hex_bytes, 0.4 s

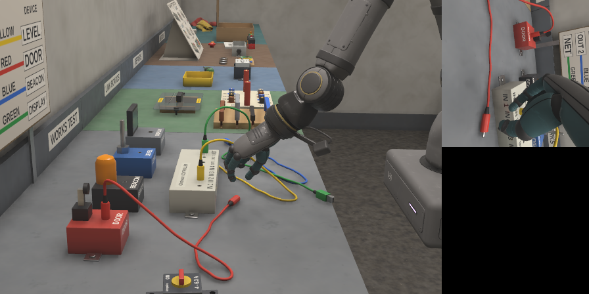R 42 363 1002, -17 87 46, -94 0 -35, 9, tips 13 24 105, 13 54 106, 6 37 62. Base. Camera 1290, 0 29 96, 100 -1 0

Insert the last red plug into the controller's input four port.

83183B8C888A81CB15E7A800800800800800800800800800800800800
